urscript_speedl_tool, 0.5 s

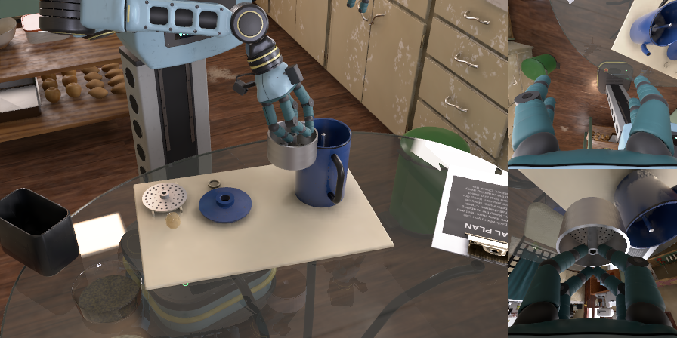R 81 612 925, 43 88 -22, 45 0 89, 11, tips 19 -13 131, 19 15 132, -19 7 131, -19 -5 131. L 271 480 1249, 0 100 0, -82 0 -57, 112, tips 19 66 131, 19 -66 131, -19 -66 131, -19 66 131. Camera 1614, 0 60 80, 100 0 0

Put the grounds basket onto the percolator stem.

speedl(in_tool([-0.018, 0.181, 0.033, -0.01, 0.00, -0.01]), a=5) # right
rq_move(255) # right
set_thumb([0.000, 0.000, 0.000]) # right
set_index([0.000, 0.000, 0.000]) # right
set_middle([0.000, 0.000, 0.000]) # right
set_ring([0.000, 0.000, 0.000]) # right
speedl(in_tool([0.000, -0.002, 0.001, 0.00, 0.00, 0.00]), a=5) # left
rq_move(0) # left
set_thumb([0.000, 0.000, 0.000]) # left
set_index([0.000, 0.000, 0.000]) # left
set_middle([0.000, 0.000, 0.000]) # left
set_ring([0.000, 0.000, 0.000]) # left
